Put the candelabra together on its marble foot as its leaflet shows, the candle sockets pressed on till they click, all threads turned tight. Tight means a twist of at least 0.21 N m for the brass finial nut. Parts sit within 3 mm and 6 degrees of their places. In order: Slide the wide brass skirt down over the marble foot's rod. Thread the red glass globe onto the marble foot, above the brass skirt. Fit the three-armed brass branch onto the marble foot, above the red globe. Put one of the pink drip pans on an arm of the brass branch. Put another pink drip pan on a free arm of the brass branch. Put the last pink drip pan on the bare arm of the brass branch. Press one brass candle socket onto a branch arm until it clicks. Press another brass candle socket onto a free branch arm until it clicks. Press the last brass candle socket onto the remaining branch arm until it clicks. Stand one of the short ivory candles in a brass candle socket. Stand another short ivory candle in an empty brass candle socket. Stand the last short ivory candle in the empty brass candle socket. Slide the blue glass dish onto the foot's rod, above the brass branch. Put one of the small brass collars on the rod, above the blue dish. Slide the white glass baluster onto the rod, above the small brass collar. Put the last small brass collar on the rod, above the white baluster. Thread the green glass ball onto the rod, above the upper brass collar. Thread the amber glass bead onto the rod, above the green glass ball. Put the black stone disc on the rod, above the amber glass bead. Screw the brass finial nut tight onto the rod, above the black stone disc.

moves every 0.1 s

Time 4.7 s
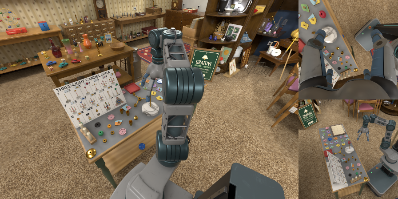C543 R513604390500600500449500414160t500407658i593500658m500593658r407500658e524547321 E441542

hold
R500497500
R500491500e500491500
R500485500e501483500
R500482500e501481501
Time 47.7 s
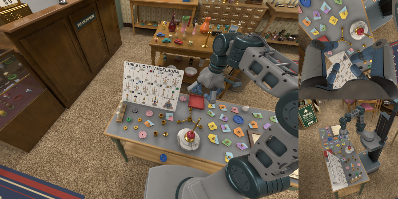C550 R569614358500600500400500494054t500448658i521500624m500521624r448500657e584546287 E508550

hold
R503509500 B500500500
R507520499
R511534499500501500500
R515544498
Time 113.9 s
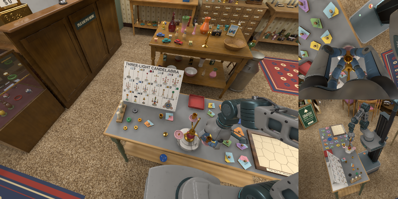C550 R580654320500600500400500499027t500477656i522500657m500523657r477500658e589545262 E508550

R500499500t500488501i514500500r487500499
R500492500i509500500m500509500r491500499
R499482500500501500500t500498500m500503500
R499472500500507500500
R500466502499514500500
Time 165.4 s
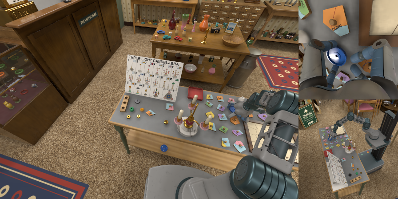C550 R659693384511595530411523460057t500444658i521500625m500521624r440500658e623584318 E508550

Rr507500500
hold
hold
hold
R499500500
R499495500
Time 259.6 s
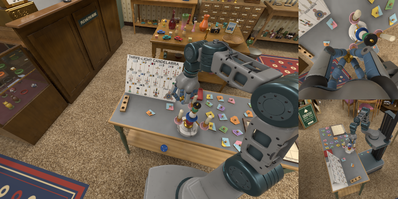C550 R549622361500600501501501400022t500482658i519500658m500522658r479500657e578548295 E508550

R543480489499501500500
R538486491500501500500
R529492493
R519495495
R509498498
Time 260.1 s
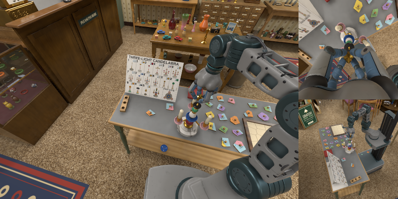C550 R566615357499600501499501400022t500482658i519500658m500522658r479500657e584546286 E508550

hold
R500500500
hold
R500501500
R500508502499501500500
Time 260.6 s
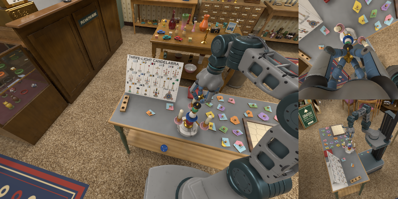C550 R567615357500600500499500400022t500482658i519500658m500522658r479500657e584546286 E508550

R501515503
R501517502m501484492
R500516500m501484492
R500513499t500510496m501484493
R500511500m501484493e501504500
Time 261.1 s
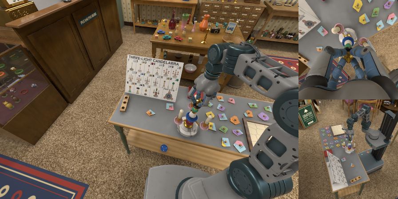C550 R567624357500600499498499400022t500481658i519500658m500522658r479500657e584547288 E508550

R500510500m501484493
R500509500m501484493
Rm501484492
Rm501484492
Rm502484492
Rm502484492
R500503500500503500500m502484493
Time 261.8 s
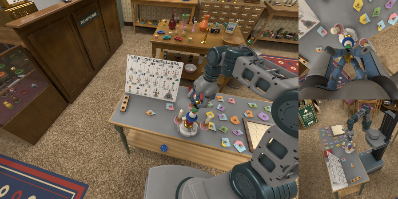C550 R567626357500600500498500400021t500482658i519500658m500522658r478500657e584548289 E508550

R500503500500523500500m502484493
R500503501500544500500m502484493
R500503501500554500500m502484493
R500503501500557500500m502484492
R500503501500557500500m502484492
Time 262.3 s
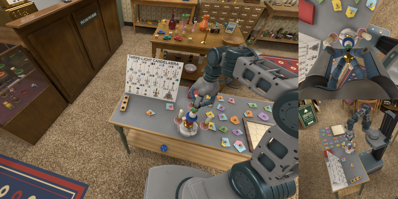C550 R567626357500600500432500426021t500482658i519500658m500522658r479500657e584547288 E508550

R500503502500557500500m502484493
R500503502499557500500m502484493
R500503502500557500500m502484493e500503503
R500503503500557500500m502484493
R500503502500557500500m502484493r512500495
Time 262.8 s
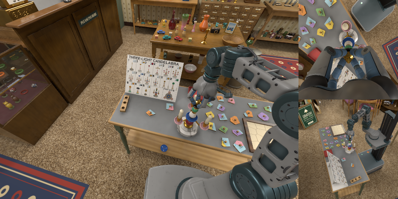C550 R567626357500600500402500520021t500482658i520500658m500522658r479500657e584548289 E508550

R500503503500557500500m502484493
R500503503501558500500m502484493
R501503503501558500500m502485493
R501503504500557500500m502485493
R501503504500557500500m502485493
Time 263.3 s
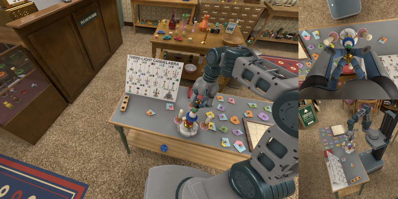C550 R567626357500600500468501595021t500481658i520500658m500522657r479500657e584547289 E508550

R502503503501557500500m502485493
R502503503501557500500m502485493e502503498
R502503503500558500500m502485493
R502503502500558500500m502485493
R503503503501557500500m502485493
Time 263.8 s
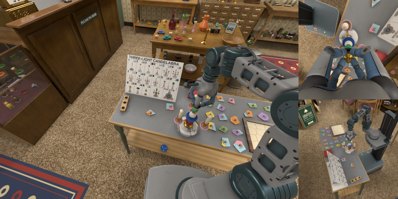C550 R567626357500600499565501576021t500481658i519500658m500522657r479500657e584548289 E508550

R503502502501557500500m502485493
R503503502500558500500m502485493
R503503502500558500500m502485493
R503502501500557500500m502485493
R503502501500557499500m502485493
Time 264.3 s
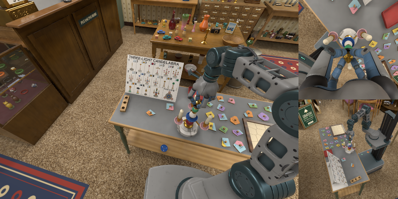C550 R567626357499600500599501483021t500481658i519500658m500522657r478500657e584547289 E508550

R502502501500557499500m502485493
R502502501500558500500m502485493e501503500
R502502500500554500500m502485493
R502502500500534500500m502485493
R501502501500513500500m502485493
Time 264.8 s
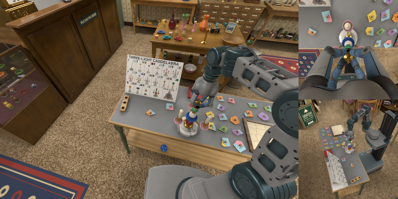C550 R567626357500600500550500414021t500481658i519500658m500522657r478500658e584548288 E508550

R501502500m502485493r513500494
Rm502485493
Rt500508496i488500494m502489495r510500495
Rt500503499i496500499m501496499r503500499
Rt500499500i501500500m500501500r499500500
Rt500497500i503500500m500503500r497500500
Rt500495500i505500500m500505500r495500500
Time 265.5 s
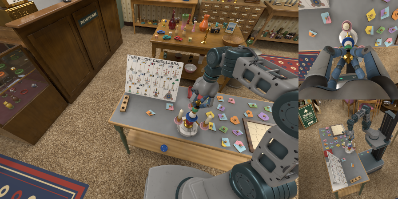C550 R567626357500600501546501411025t500480658i521500658m500524658r476500658e584548288 E508550

Rt500493499i506500499m500506499r494500499
Rm500503500r496500500
Rt500498500i502500500m500499500r501500500
R500500500500497500500
R500500500500477500500t500501500
